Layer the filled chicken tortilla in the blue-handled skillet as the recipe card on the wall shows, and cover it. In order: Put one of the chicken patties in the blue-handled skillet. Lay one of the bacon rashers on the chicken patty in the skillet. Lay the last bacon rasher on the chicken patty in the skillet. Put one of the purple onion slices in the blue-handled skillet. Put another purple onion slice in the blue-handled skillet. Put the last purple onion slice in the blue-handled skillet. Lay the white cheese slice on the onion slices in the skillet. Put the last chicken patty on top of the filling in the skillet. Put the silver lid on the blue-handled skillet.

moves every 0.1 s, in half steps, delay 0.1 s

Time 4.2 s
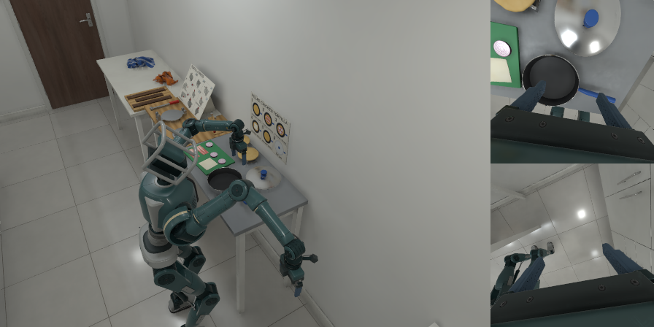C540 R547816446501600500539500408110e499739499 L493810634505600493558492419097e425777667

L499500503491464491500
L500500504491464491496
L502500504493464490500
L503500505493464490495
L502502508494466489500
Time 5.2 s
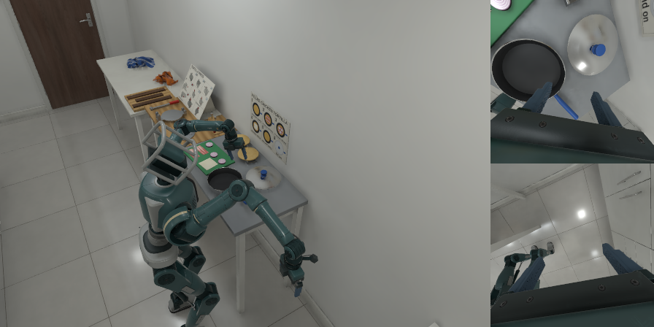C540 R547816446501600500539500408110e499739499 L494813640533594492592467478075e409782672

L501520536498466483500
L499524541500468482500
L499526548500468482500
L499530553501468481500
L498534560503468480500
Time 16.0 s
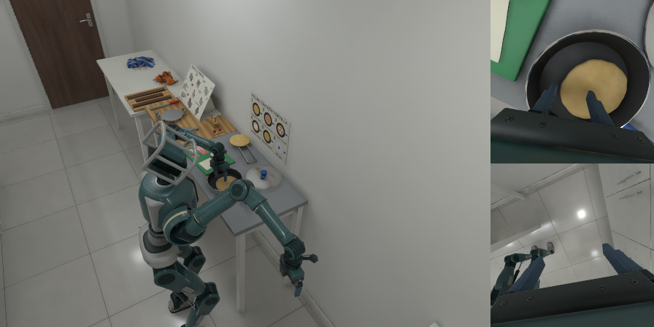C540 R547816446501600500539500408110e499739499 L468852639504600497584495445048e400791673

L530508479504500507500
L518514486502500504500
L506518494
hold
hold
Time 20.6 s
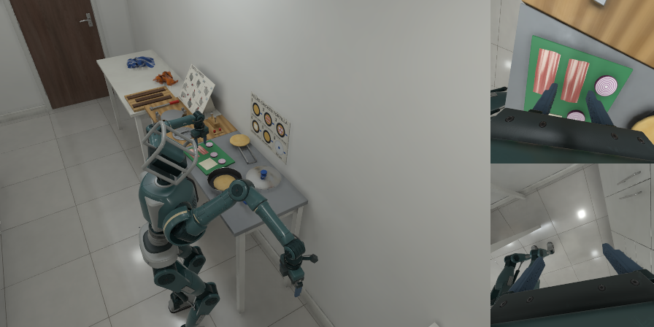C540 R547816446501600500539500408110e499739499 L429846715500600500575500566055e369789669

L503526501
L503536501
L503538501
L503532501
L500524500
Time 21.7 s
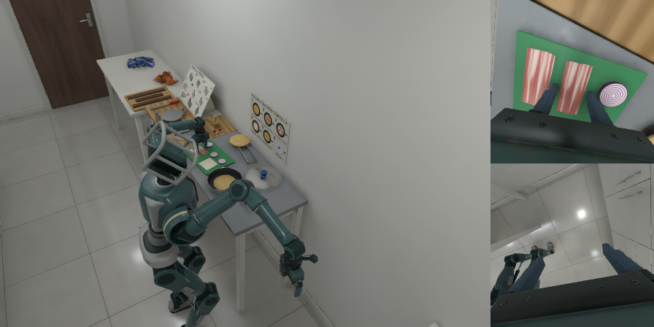C540 R547816446501600500539500408110e499739499 L430856715501600500575500566046e371790670

L500500500501500502460
L499500498501500502490
L500500500498502501490
L500500500500502500490
L500498500500500500490
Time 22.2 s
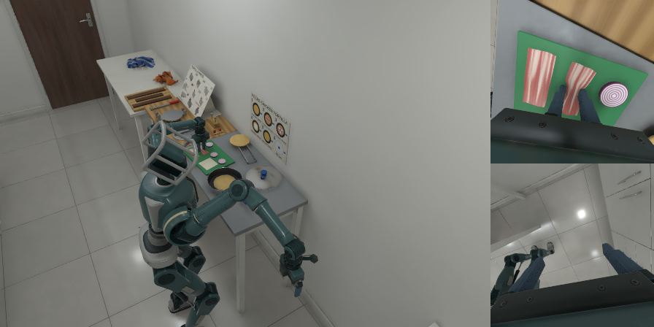C540 R547816446501600500539500408110e499739499 L430856715500600500576500565017e371790670

L500488500500498500492
L501474502500500500492
L500460500500500500493
L500452500
L500458500
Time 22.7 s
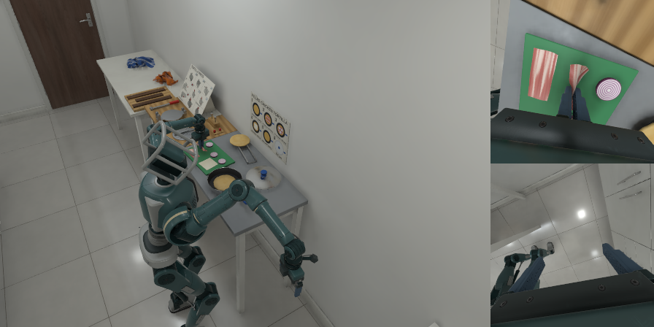C540 R547816446501600500539500408110e499739499 L430848715500600500575500566005e370789669

L500470500
L500486500
hold
hold
L500500500
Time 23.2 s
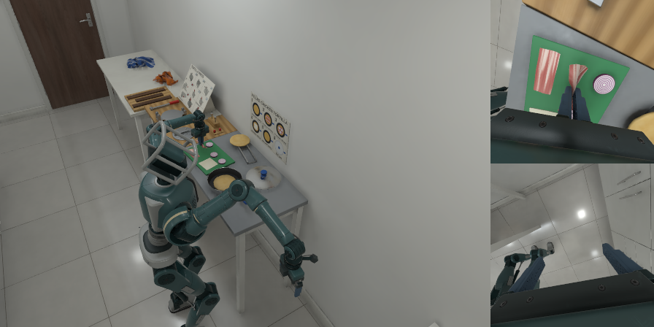C540 R547816446501600500539500408110e499739499 L430844715500600500575500566005e370789669

hold
L501500497
L509498486500502500500
L519496472
L534494450500504500500
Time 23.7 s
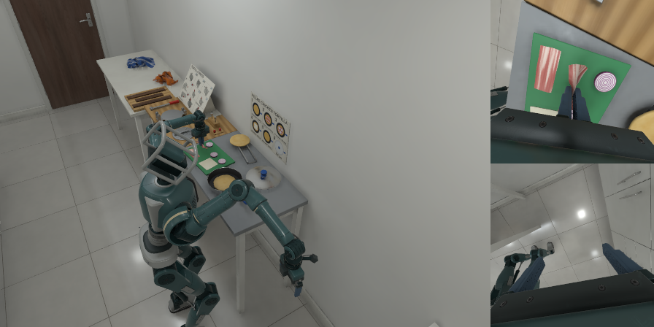C540 R547816446501600500539500408110e499739499 L431843713500600500576500565005e370789669

L545492431500504500500
L551492421500504500500
L554492414500506500500
L556492413498506501500
L556494413497506499500
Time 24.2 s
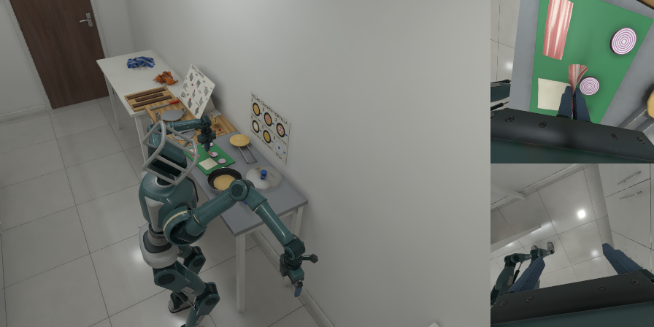C540 R547816446501600500539500408110e499739499 L445841691500600500579500561005e373789670

L556496413
L556496413500504500500
L556498413500506500500e550500512
L556500413500506500500e556498511
L556500413499506498500e563500507
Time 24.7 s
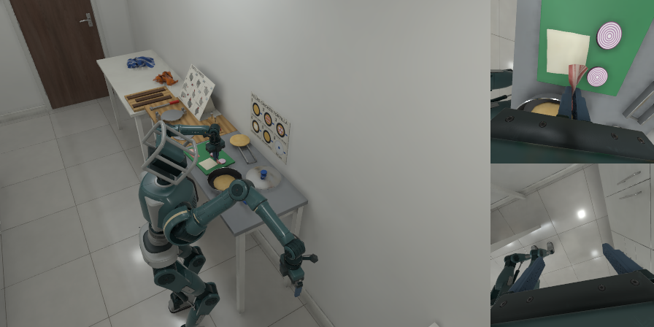C540 R547815446501600500539500408110e499738499 L459840669500600500582500558005e382790672

L554502414e568504504
L556502413498504501500e572506502
L555502416498506501500e580504498
L550514423500506500500
L540528435499504498500
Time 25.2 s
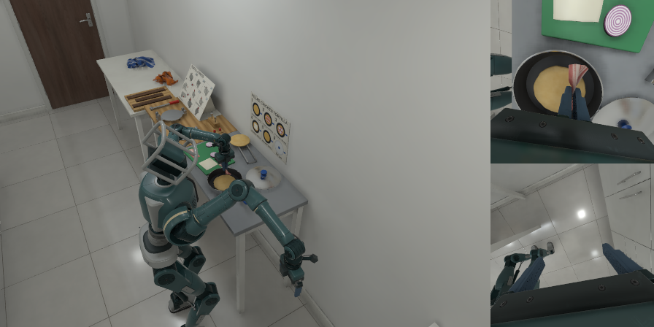C540 R547816446501600500539500408110e498739499 L475842644499600500584500554005e405791673

L522540461499502498500
L507546487
L502540499
L500530500500500500540
L500516500500500500540
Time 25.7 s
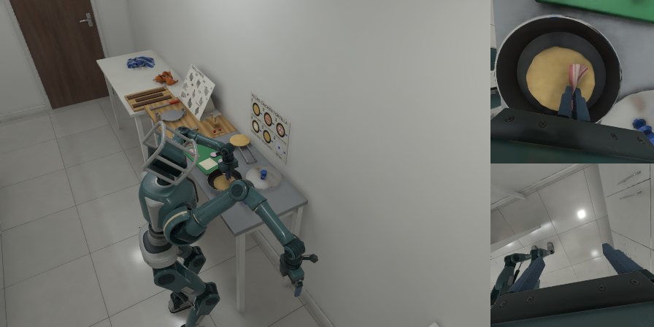C540 R547816446501600500539500408110e498739499 L478852639500600500585500553010e410795672

L500504500500500500540
hold
hold
hold
hold
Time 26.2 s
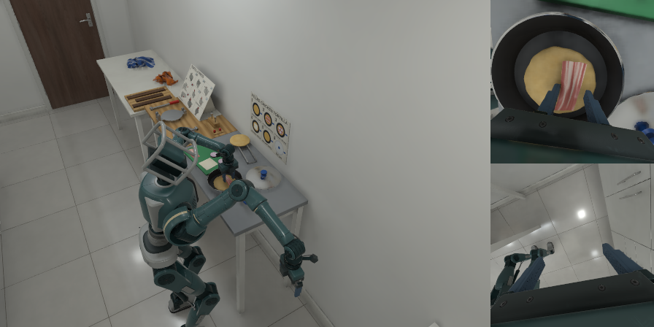C540 R547816446501600500539500408110e498739499 L478852639500600500585500553050e410795672

hold
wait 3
L500482500
L497462504
L487444514
L473438530
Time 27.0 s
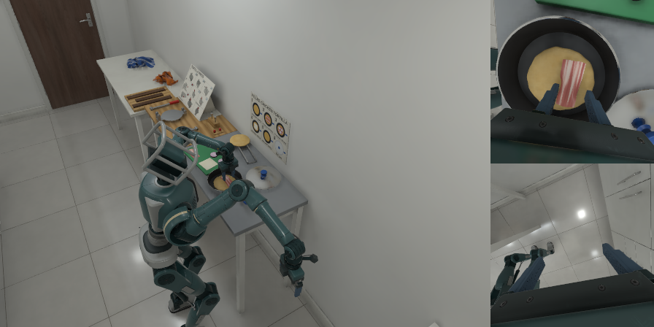C540 R547816446501600500539500408110e498739499 L477848639500600500585500553050e410794672

L451458553500498500500
L433488570500496500505
L426502578
L427502580498498501500
L428502577498496501500
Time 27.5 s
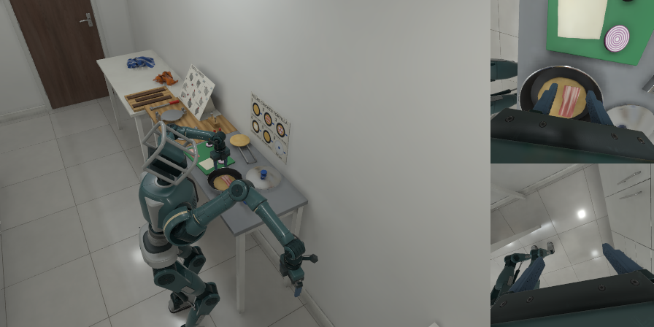C540 R547816446501600500539500408110e498739499 L462840656500600500584500555055e386791673

L426502578
L425504581501496502500
L427506580
L428508577501496502500
L426510578
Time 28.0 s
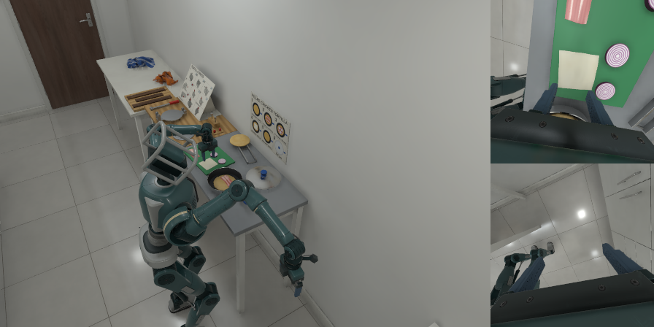C540 R547816446501600500539500408110e498739499 L444841676500600499582500557055e369789669

L426512578500498500500
L428512577502496499500
L430512574
L438512567500498500500e478502489
L452510551500498500500
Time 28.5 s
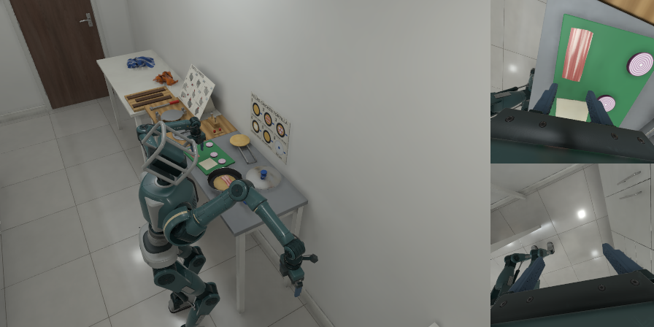C540 R547816446501600500539500408110e498739499 L423844699500600500580500560055e356787663

L468506533
L483504516501498502500
L496502505
hold
hold
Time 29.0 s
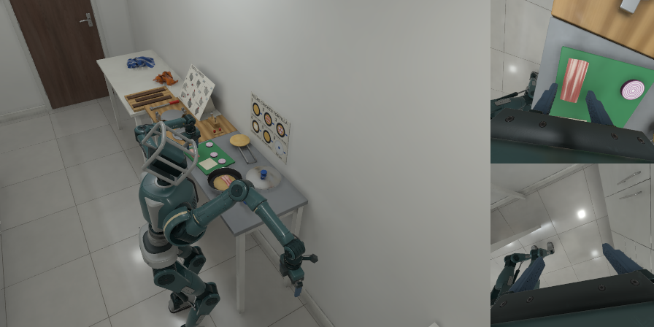C540 R547816446501600500539500408110e498739499 L417846705500600500579500561055e355787662

L500514500
L501528502500502500500
L501536502
L501536502
L500532500
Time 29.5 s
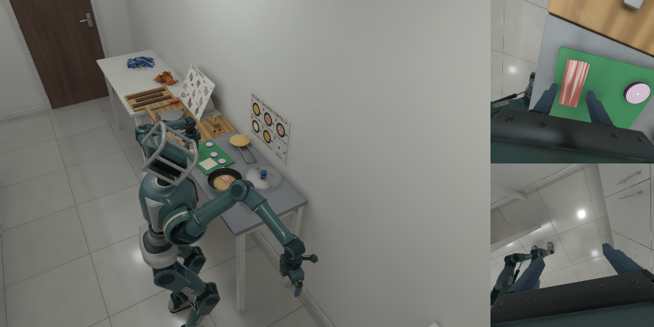C540 R547816446501600500539500408110e498739499 L417851706500600500580500560055e356787663

L502524499
L500514500
L500504500
hold
hold
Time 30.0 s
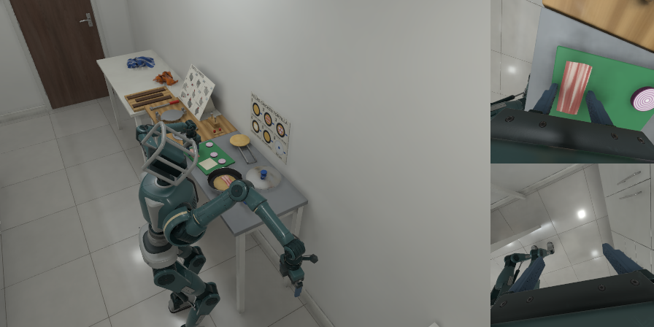C540 R547816446501600500539500408110e498739499 L417856706500600500580500560055e356787663

L500502500500500500460
L500500500500500500460
L500500500499500503460
L500500500499500503490
L499500498500500500490
L500500500501500497490
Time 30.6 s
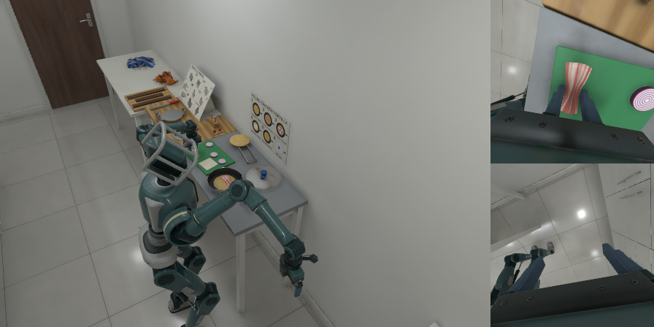C540 R547816446501600500539500408110e498739499 L417856706500600500580501560032e356787663

L498500501500500500490
L500498500500500500490
L500488500500500500491
L500474500500500500494
L500460500
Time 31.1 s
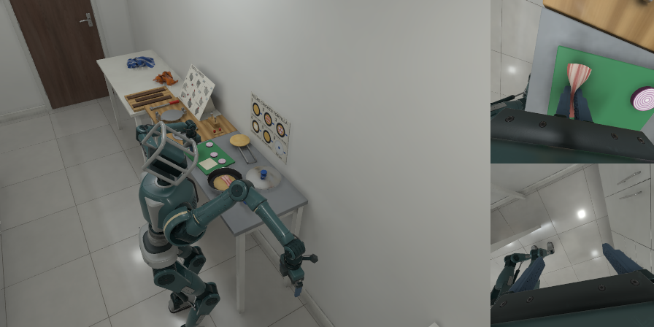C540 R547816446501600500539500408110e498739499 L417854706500600500580500560005e356787663

L500452500500500500495
L500458500
L500470500
L500484500
hold
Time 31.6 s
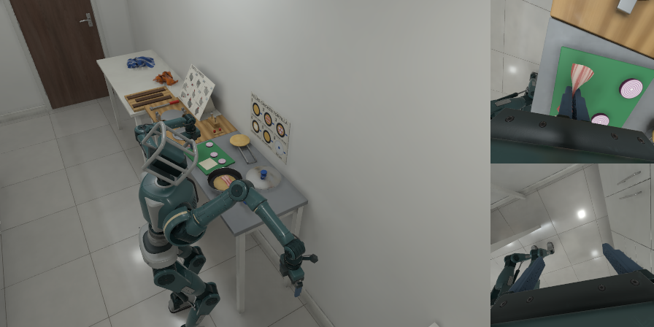C540 R547816446501600500539500408110e498739499 L417844706500600500580500560003e355786662

hold
hold
hold
hold
hold
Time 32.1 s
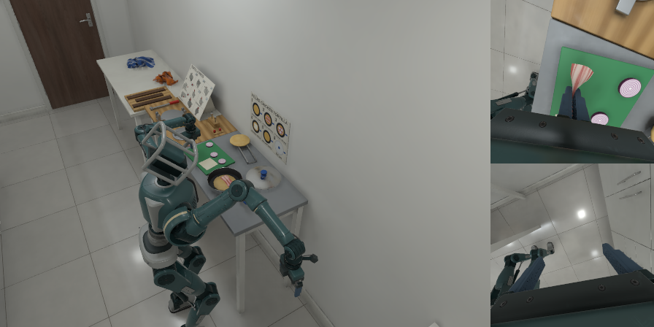C540 R547816446501600500539500408110e498739499 L417844706500600500580500560003e355786663

hold
L512498484
L525496466500502500500
L541494444
L553492426500502500500
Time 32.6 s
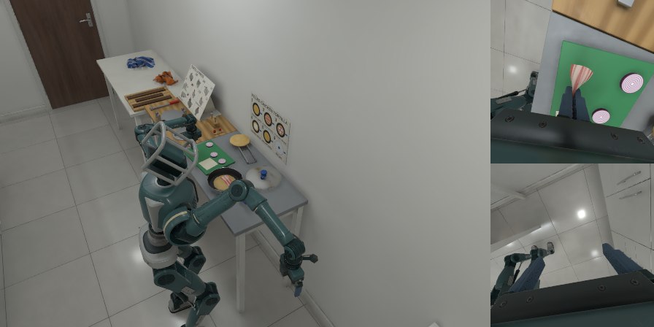C540 R547816446501600500539500408110e498739499 L420843701500600500580500559003e355786663

L563490414500504500500
L566490410
L565492409498502501500
L565494409497504499500
L565498409
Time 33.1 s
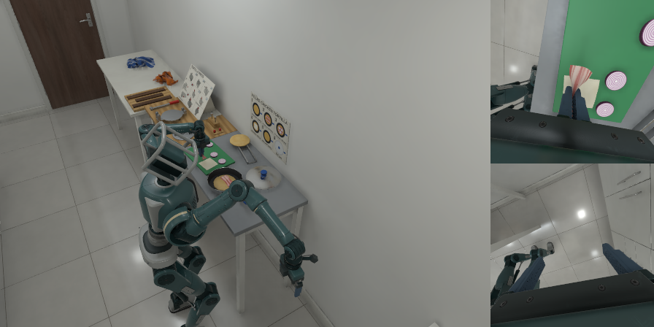C540 R547816446501600500539500408110e498739499 L437841677500600500582500557003e364788667

L565498409500502500500e565508524
Re502496499 L567500410500504500500e574504524
L567502410
L566500410499504498500
L563502410
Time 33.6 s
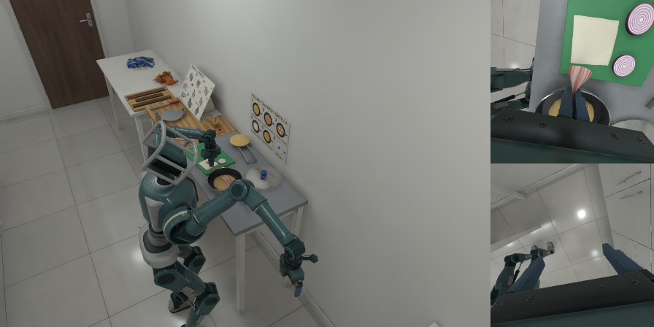C540 R547816446501600500539500408110e499739499 L453840654500600500584500555003e380790672

L562508412500502500500
L558518421500504500500e595506499
L535538452
L513552482
L501548497
